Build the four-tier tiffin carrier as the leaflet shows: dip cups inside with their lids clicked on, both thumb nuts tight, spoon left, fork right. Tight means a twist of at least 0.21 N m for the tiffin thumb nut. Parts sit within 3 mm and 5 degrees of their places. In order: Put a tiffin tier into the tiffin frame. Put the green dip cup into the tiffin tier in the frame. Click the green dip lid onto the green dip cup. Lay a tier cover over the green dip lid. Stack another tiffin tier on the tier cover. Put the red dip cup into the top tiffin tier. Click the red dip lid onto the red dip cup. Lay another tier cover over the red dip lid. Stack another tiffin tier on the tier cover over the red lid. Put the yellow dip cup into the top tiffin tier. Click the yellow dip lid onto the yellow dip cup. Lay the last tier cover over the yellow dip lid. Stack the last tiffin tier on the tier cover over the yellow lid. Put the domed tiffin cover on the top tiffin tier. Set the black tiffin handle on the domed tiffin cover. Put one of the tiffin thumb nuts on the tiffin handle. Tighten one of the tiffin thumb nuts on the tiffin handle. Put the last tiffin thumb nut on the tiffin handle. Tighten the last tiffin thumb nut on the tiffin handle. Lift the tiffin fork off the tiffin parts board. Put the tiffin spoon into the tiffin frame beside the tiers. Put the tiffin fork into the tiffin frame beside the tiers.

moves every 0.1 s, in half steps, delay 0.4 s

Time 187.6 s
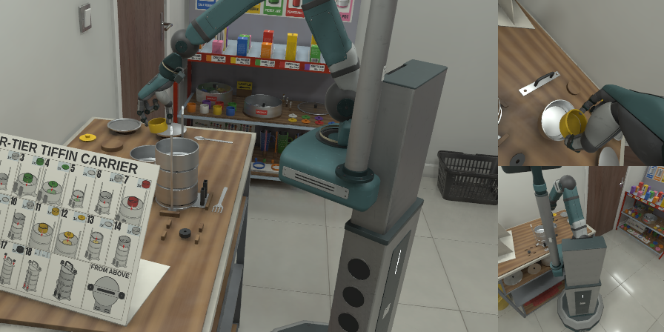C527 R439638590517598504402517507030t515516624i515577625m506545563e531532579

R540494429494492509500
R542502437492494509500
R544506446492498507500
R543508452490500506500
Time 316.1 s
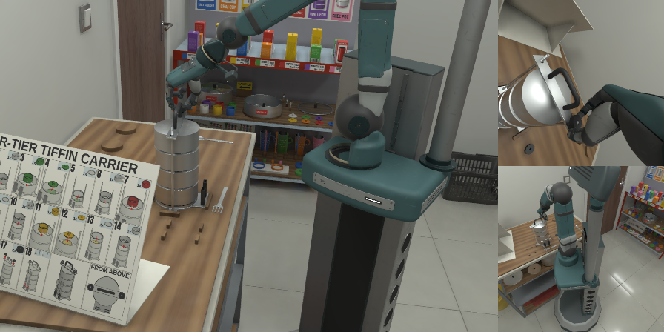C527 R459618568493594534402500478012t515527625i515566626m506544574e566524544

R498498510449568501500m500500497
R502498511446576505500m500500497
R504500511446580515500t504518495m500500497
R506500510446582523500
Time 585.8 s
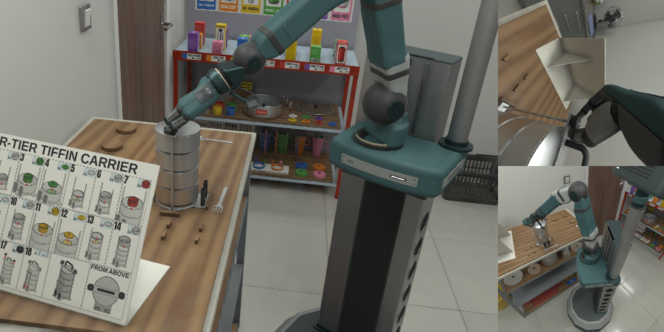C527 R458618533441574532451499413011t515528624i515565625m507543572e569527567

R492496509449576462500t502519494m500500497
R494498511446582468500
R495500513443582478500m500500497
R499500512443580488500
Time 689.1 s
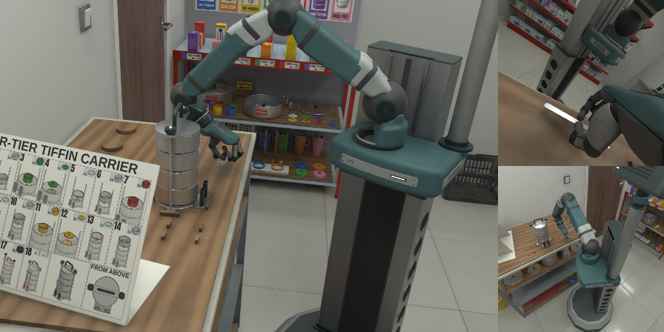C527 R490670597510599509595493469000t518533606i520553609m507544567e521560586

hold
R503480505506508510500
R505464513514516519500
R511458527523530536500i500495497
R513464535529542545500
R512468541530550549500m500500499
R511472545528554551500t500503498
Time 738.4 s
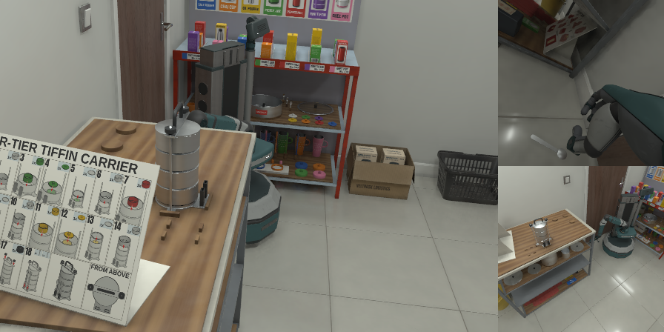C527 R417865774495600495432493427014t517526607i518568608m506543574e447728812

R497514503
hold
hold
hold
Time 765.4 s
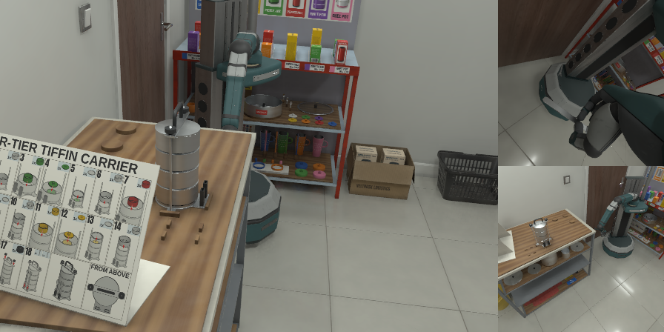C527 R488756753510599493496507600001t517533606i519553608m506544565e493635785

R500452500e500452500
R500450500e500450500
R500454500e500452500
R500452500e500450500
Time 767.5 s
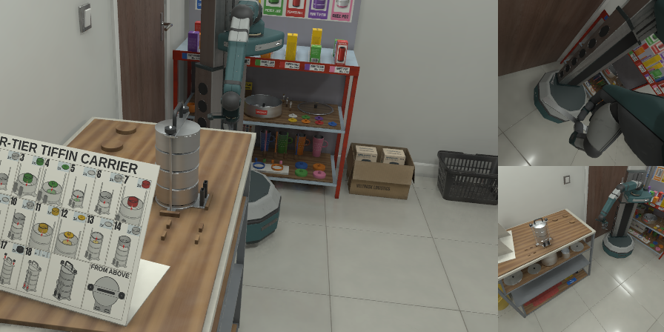C527 R489722753510599493495507600001t517533606i519553608m506544565e494599785

R540422496498490500500
R540422496498490500500
R538422496500490500500
R536424495500492500500
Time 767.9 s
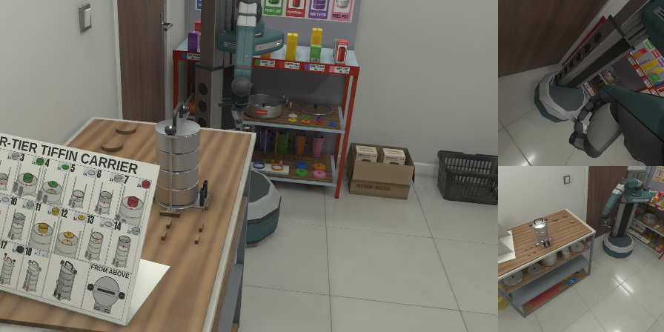C527 R497706752510599492489509599001t517533606i519553608m506544565e500585788

R538424496498492500500
R538424496498492500500
R538422496498490500500
R538424494500490500500
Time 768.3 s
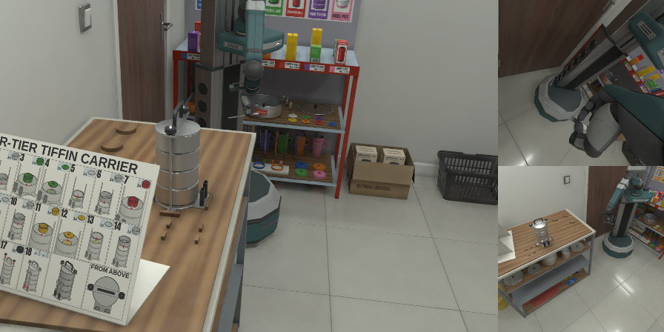C527 R505690751510599491482511598001t517533606i519553608m506544565e505573792

R534430495500492500500
R528442496500494500500
R517464497
R504488499500498500500
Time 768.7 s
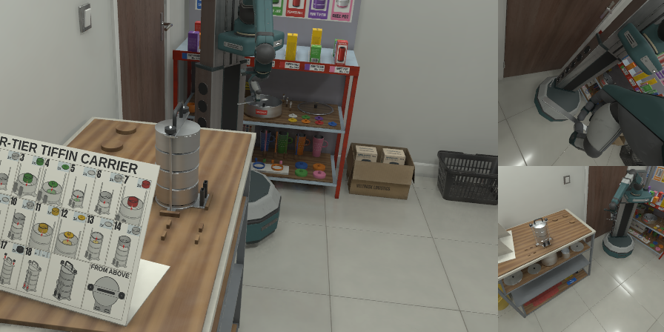C527 R513674751511599490476512596001t517533606i519553608m506544565e510563798

hold
R498500500
hold
hold
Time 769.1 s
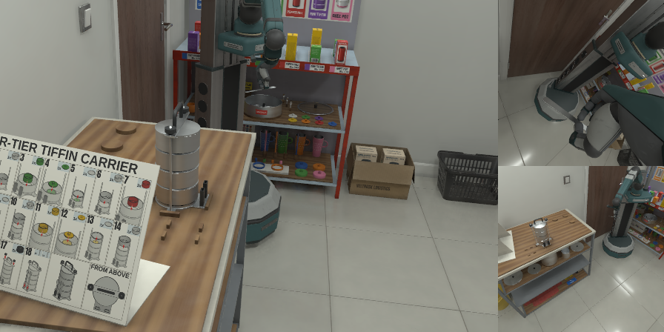C527 R519663750511599490472513595001t517533606i519553608m506544565e513558802

hold
B500500496
B500500484
B500500466
R496500499 B500500450
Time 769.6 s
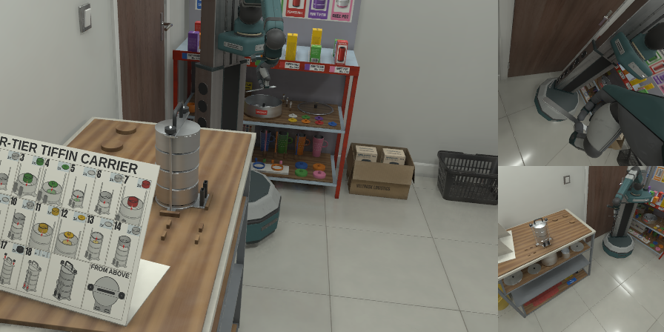C527 R519662750511599490471513595001t517533606i519553608m506544565e513558802

B500500438
B500500431
R498500500 B500500429
B500500434
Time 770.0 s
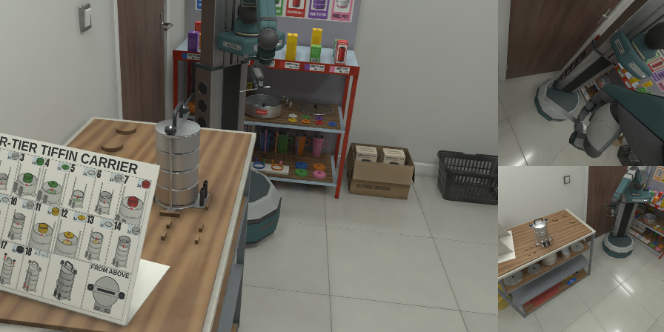C527 R511662748510599489477513597001t517533606i519553608m506544565e509558801

B500500443
B500500457
B500500474
R504500501 B502500490
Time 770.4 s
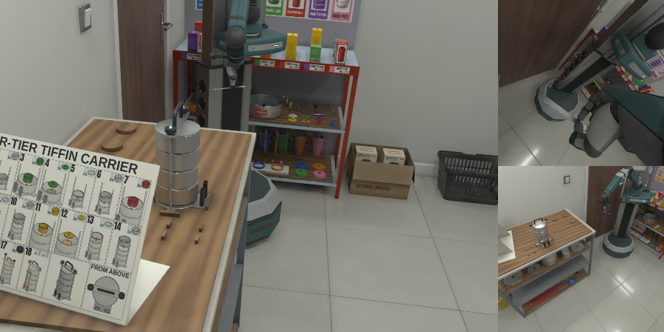C527 R485663747509599488496513599001t517533606i519553608m506544565e494558799

B508500499
R504500499 B519500502
B531500501
B542500500
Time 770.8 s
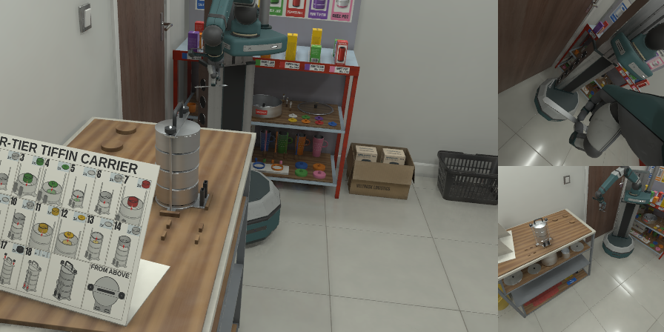C527 R470663748507599487508513599001t517533606i519553608m506544565e483558799

B551500500
B559500500
B565500500
B569500500
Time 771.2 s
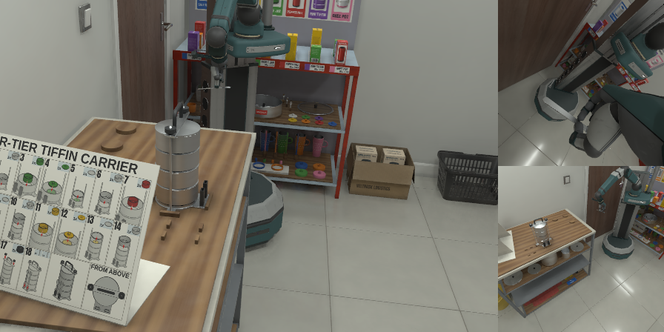C527 R476663740507599487507513599001t517533606i519553608m506544565e487558793

B570500500
B569500499
R500498502 B567500499
B563500500
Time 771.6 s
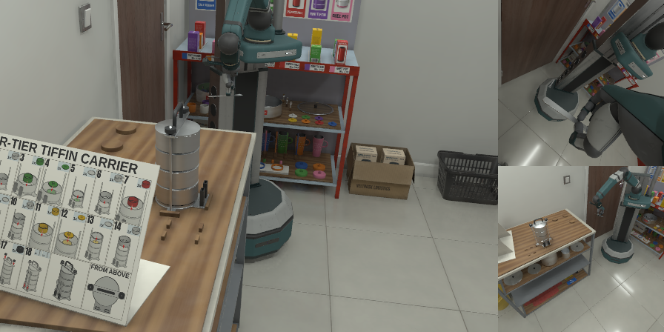C527 R490663716507599487507513599001t517533606i519553608m506544565e503558767

B557500500
B548500500
B538500500
B527500500
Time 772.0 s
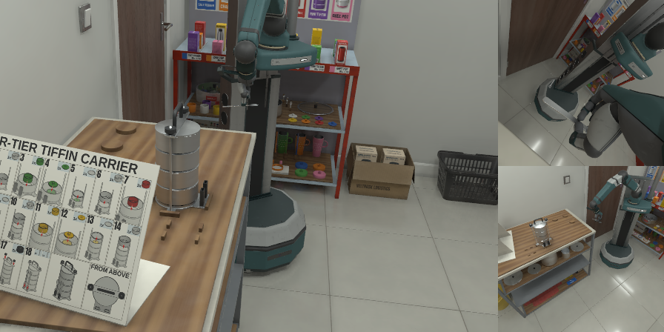C527 R502663694507599487507513599001t517533606i519553608m506544565e513558749

B516500500
hold
hold
hold
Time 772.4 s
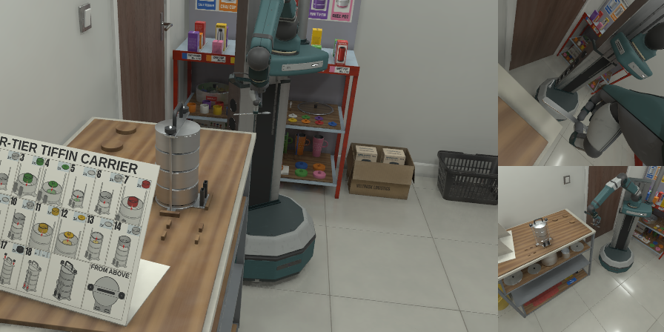C527 R513663677507599487507513599001t517533606i519553608m506544565e525558729

hold
hold
R493520503498502500500
R487540503496504501500
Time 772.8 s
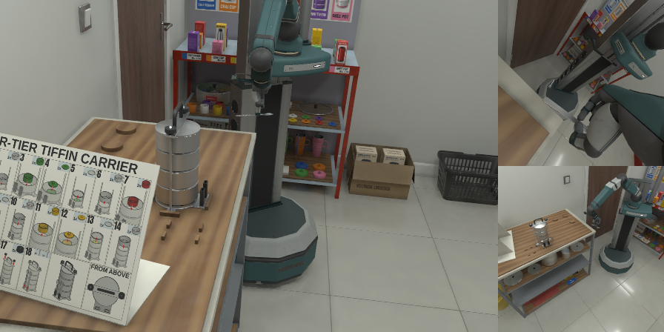C527 R513662676507599487507513599001t517533606i519553608m506544565e526558727

R485552505496504501500
R485550503496504501500
R489540502496502501500
R496530501
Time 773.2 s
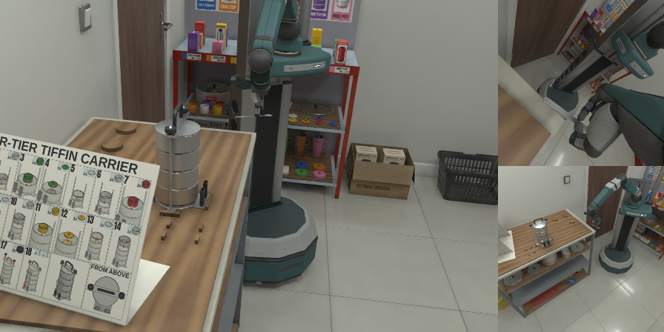C527 R512666677506599485508514599001t517533606i519553608m506544565e525559727

R498520502
R500516502
R500514500
R500514500
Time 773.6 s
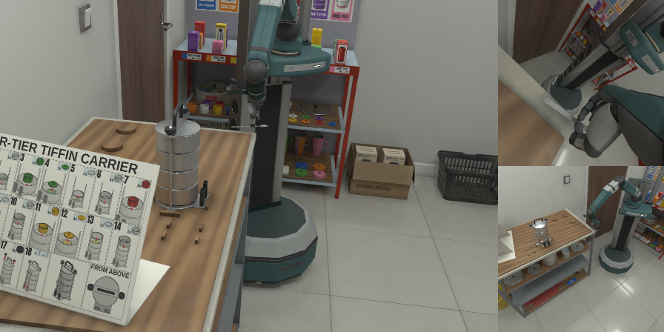C527 R510675677506598483510516598001t517533606i519553608m506544565e523562725

R500514500
R500512500
hold
R500502500
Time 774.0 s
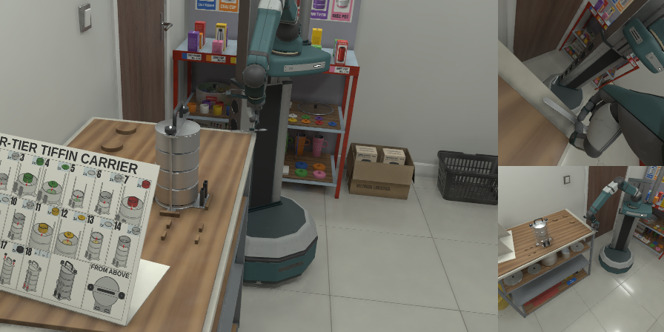C527 R509678677506598483510516598001t517533606i519553608m506544565e523565723

hold
hold
R500500500
hold
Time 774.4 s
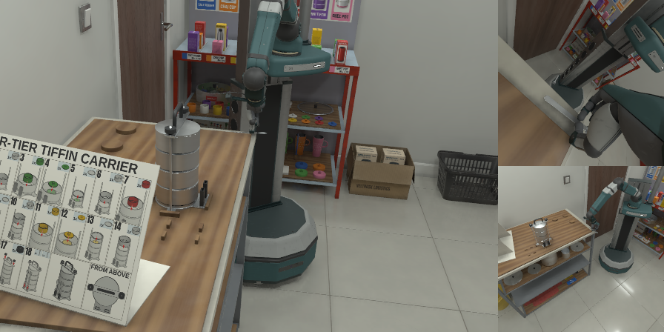C527 R509680677506598483510517598001t517533606i519553608m506544565e522566723

hold
R500502500
R500504500
hold
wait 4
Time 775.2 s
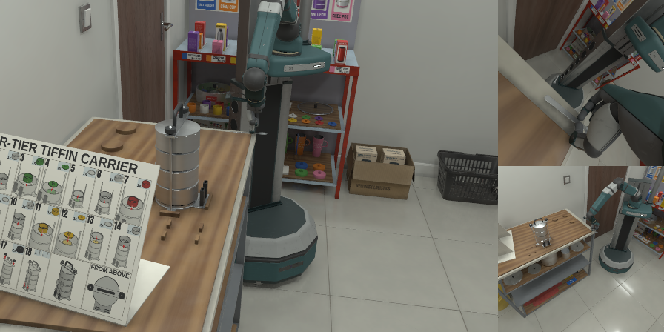C527 R509680677506598483510517598001t517533606i519553608m506544565e522566723

hold
hold
R500504500
hold
hold
R500504500
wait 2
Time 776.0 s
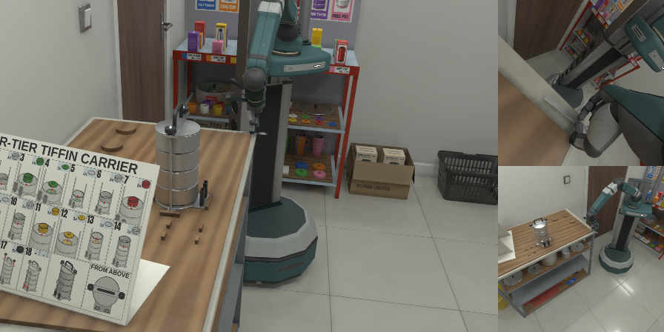C527 R509680677506598483510517598001t517533606i519553608m506544565e523566723

hold
hold
hold
hold
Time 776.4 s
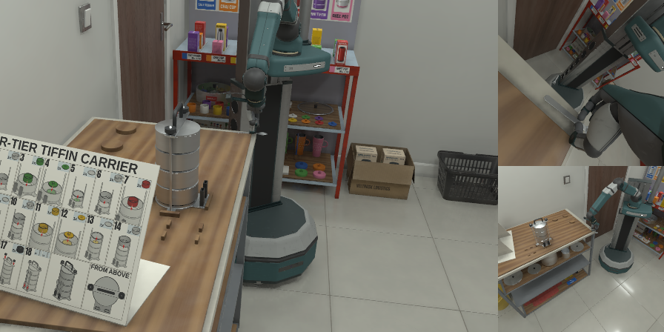C527 R510681677506598483510517598001t518532606i519553607m506544565e523566723

R498502500
R498500500t499502499i500498500
Rt500501500i500499500
Rt500499500i500501500
Rt500496500i500503500
Rt500494500i500506500
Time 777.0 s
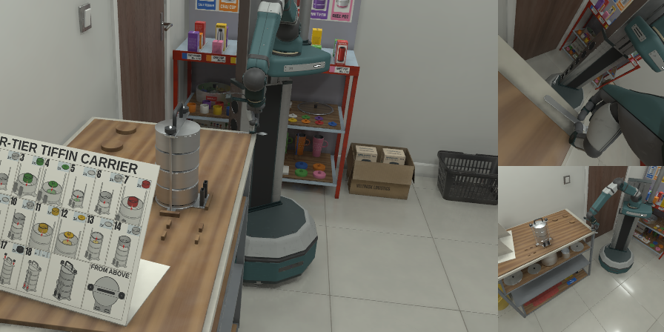C527 R509680677506598483510517598001t517532606i519553607m506544565e522566723

Rt499492500i498515500m500499503
Rt500490501i498516500m500500506
R500502498t499491501i498510500m500500506
R500502498t500492501i500502500m500500506
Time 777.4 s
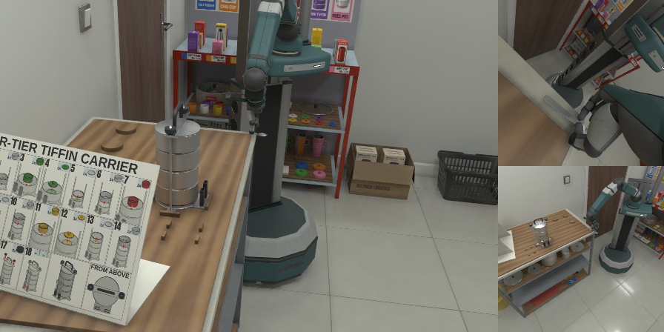C527 R509680677506598483510517598003t517531606i519554607m506544565e522566723

R500496498i500498500m500500504
R500488498
R500472498t500499501
R500458500t500506500m500500501
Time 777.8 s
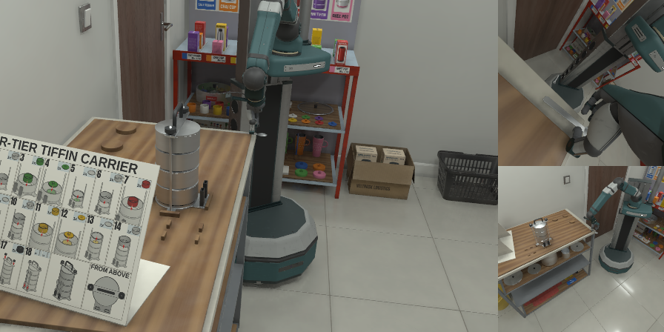C527 R509680677506598482510517598019t516523606i517569607m506544571e522565723

R500452500t500508499
R500454502
R500470500t501504500
R500488500
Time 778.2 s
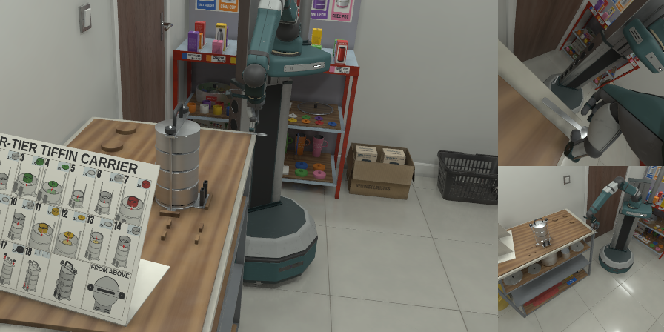C527 R509676677506598483510517598021t517519607i517567607m506544574e523564724

hold
hold
hold
hold
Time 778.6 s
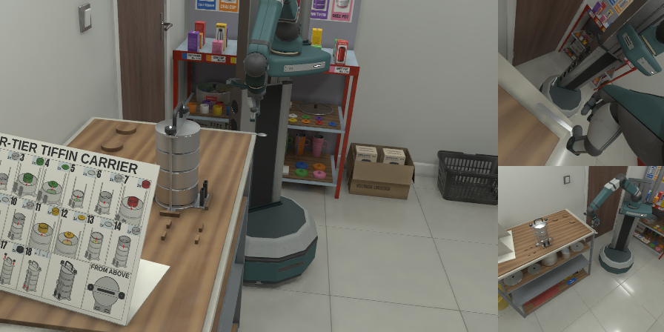C527 R509669677506598483510517598013t517527606i517567607m506544574e523559727

hold
B500500502
B500500510
B500500521
R502500500 B500500533
R504500501 B500500543
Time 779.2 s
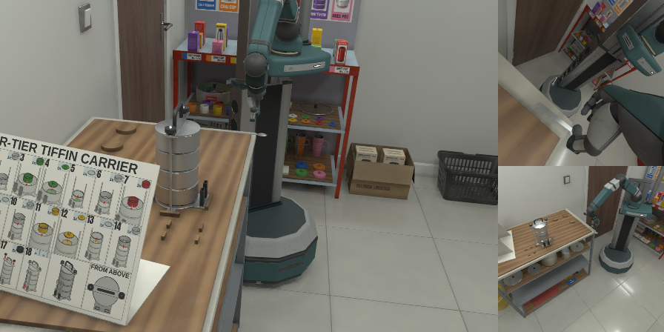C527 R509669677506598483510517598013t518528606i517567607m506544574e524559727

B500500552
B500500561
B500500568
R502500500 B500500575
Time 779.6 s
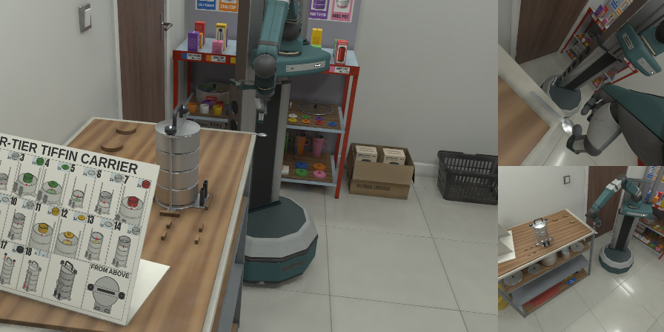C527 R518669676507598483504517599013t518528606i517567607m506544574e528559727

B500500579
R502500500 B500500582
B500500583
B500500584
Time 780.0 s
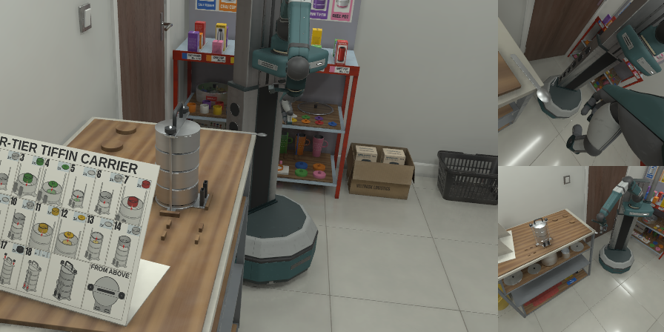C527 R542669675510598485486517598013t518528606i517567607m506544574e541559727

B500500583
B500500580
B500500574
B500500568
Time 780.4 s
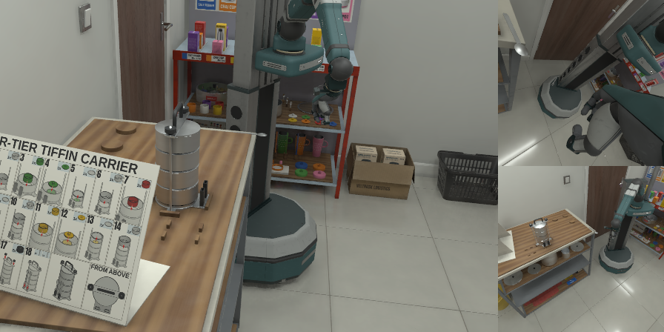C527 R577669683513598488461516590013t518528606i517567607m506544574e564559733

B500500561
B500500553
B500500543
R498500498 B500500532
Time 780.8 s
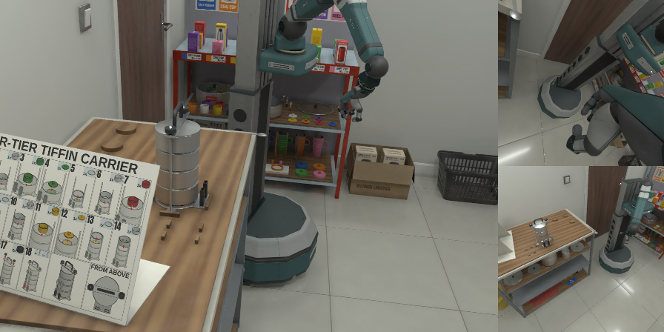C527 R600669694515598491444517581013t518528606i517567607m506544574e576559740

R497500497 B500500521
B500500510
R497500497 B506500503
B518500499
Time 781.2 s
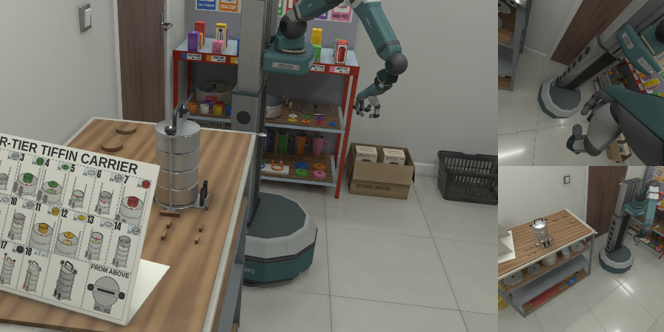C527 R617669706517598493432517572013t518528606i517567607m506544574e588559749

R502500498 B533500499
B546500499
B556500499
B561500499
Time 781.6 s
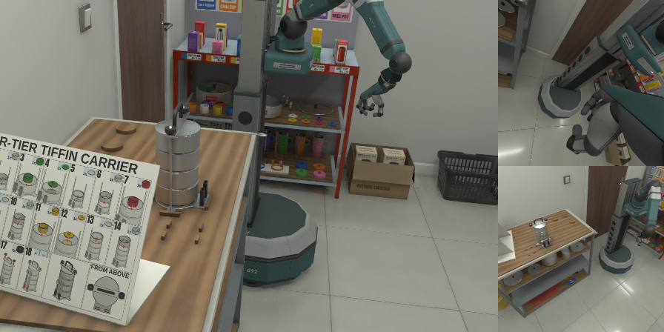C527 R619668707517598493431517570013t518528606i517567607m506544574e589559749

B563500500
B560500500
B554500500
B543500500
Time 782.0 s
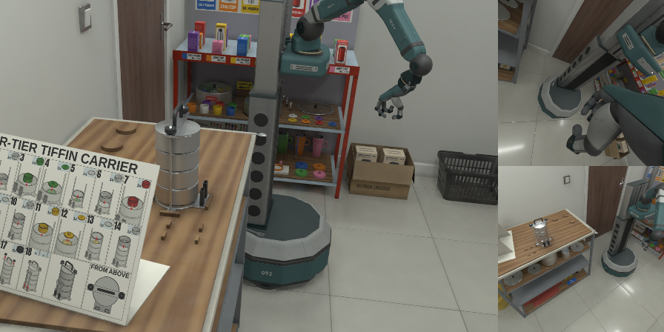C527 R642669703517598493431517570013t518528606i517567607m506544574e612559745

B530500500
B514500499
B504500496
B499500490
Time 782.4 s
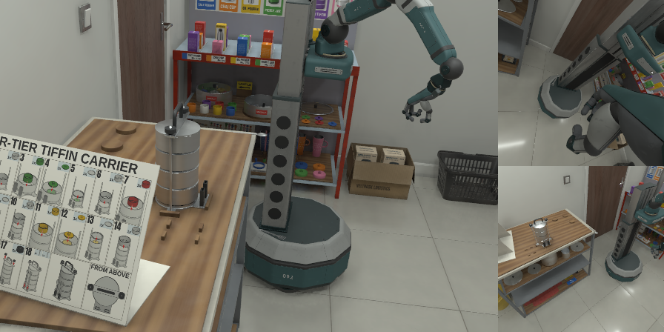C527 R664669699517598493431516570013t518527606i517567607m506544574e634559742

B499500481
B500500471
R498500498 B500500462
B500500454
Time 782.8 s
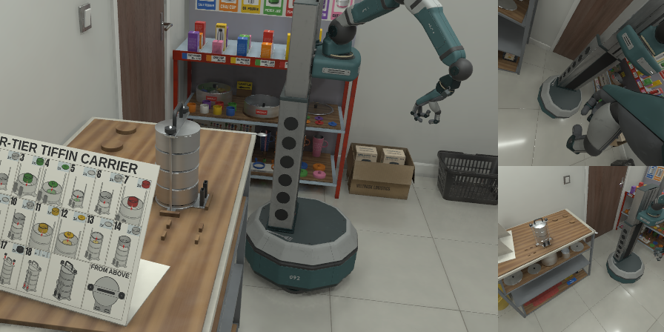C527 R666668698517598493432517571013t518527606i517567607m506544574e637559741

R496500499500502500500 B500500446
B500500439
B500500433
B500500427
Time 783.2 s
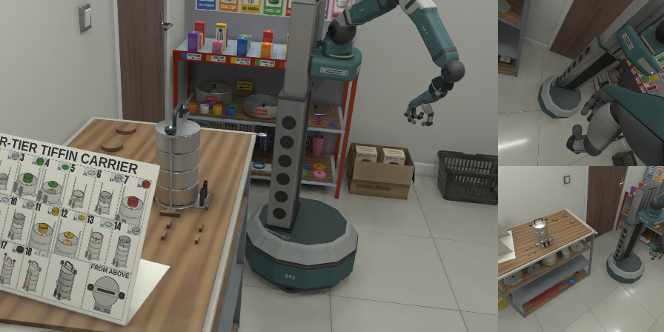C527 R658669691516598492438517577013t518527606i517567607m506544574e633559737

B500500422
B500500419
R498500500 B500500416
B500500414
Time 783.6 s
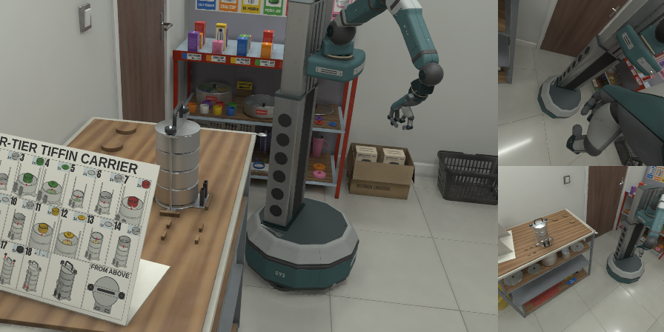C527 R637669679514598489453517587013t518527606i517567607m506544574e622559729

B500500413
B500500414
B500500415
B500500416
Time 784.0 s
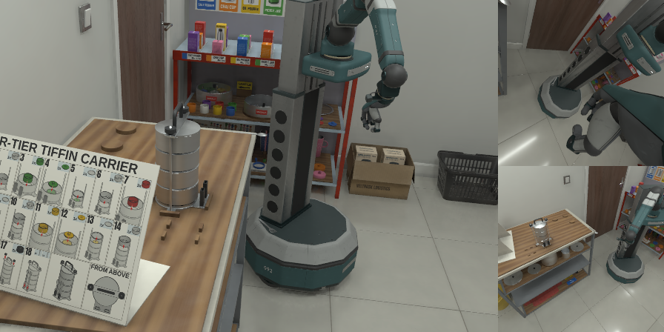C527 R603669669511598486478517596013t518527606i517567607m506544574e600559720

B500500420
B500500424
B500500429
B500500435
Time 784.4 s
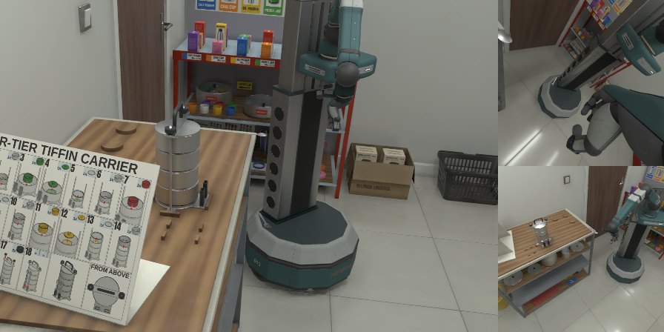C527 R570669667507598483502517599013t518527606i517567607m506544574e580559718

R502500498 B500500441
B500500448
B500500456
R502500500 B500500465
